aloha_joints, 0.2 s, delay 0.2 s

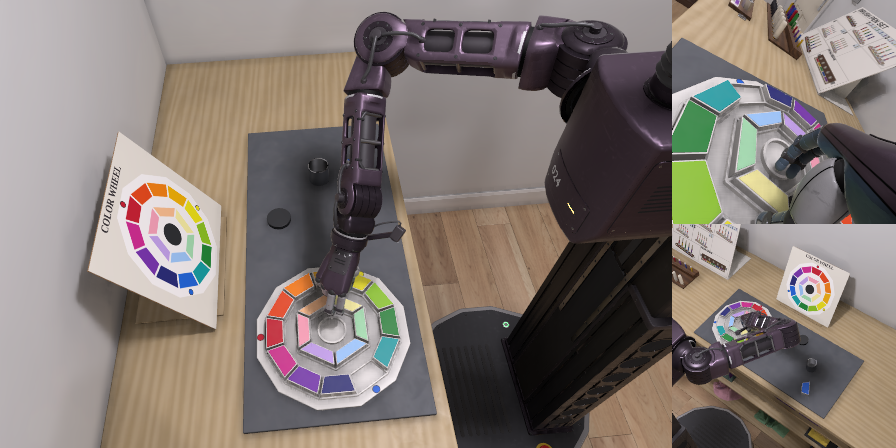R joints 85 29 -125 103 42 -22 47, 448 0 50, 0 0 -100, 49 87 0, 40, tips 12 13 104, 19 65 105, 5 66 105, -8 35 50, -18 34 44. Torso joints 735. Base. Camera 485 441 893, -4 -59 -81, -100 8 -2
[1.482, 0.509, -2.189, 1.804, 0.737, -0.390, 0.812, 0.49, 0.012, 0.013, 0.104, 0.019, 0.065, 0.105, 0.005, 0.066, 0.105, -0.008, 0.035, 0.050, -0.018, 0.034, 0.044, 0.735, 0.000, 0.000, 0.000]

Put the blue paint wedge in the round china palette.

[1.381, 0.872, -2.001, 2.140, 0.465, -0.821, 1.226, 0.56, 0.012, 0.010, 0.104, 0.019, 0.068, 0.105, 0.005, 0.069, 0.105, -0.008, 0.034, 0.054, -0.018, 0.033, 0.048, 0.734, 0.000, 0.000, 0.000]
